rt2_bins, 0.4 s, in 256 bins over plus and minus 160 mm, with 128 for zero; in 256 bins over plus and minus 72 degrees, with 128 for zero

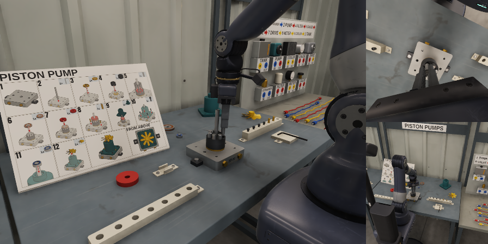R 388 -7 113, 0 0 -100, -62 78 0, 10. Base. Camera -19 519 352, 70 -62 -34, -66 -75 1

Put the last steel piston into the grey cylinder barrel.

0 128 128 117 128 128 128 255 128 128 128
